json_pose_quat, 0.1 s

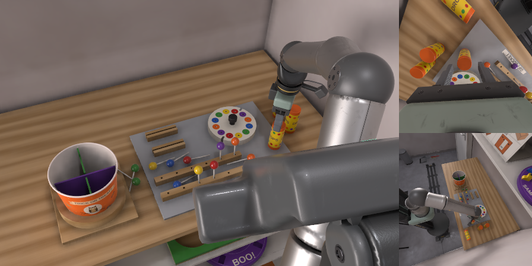R 523 -268 126, 0 0 -100, -71 70 0, 60. Camera -118 286 944, 61 -28 -74, -39 -92 3
{"arm": {"position": [0.523, -0.268, 0.126], "rotation": [0.001, 0.384, -0.923, 0.001], "gripper": 0.060}}

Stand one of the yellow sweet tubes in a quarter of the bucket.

{"arm": {"position": [0.524, -0.267, 0.120]}}
